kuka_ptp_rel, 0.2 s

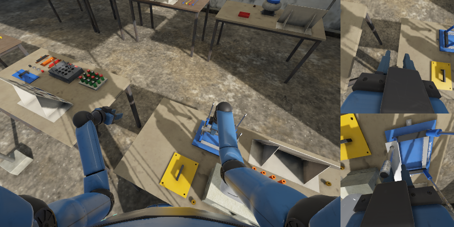R joints 6 22 69 0 -91 -70, 565 -264 210, 0 1 -100, 90 -43 -1, 24. L joints 21 7 105 30 -78 -47, 590 291 357, 64 -28 -71, -46 -89 -7, 38. Torso joints 844. Base. Head 0 54. Camera 103 -1 1040, 58 0 -81, 0 -100 0

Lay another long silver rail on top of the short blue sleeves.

R: PTP_REL {A1 0.01, A2 0.95, A3 -8.11, A4 0.03, A5 7.23, A6 0.00}
R: GRIP(0.3)
L: PTP_REL {A1 0.02, A2 -0.20, A3 0.36, A4 0.01, A5 -0.08, A6 0.03}
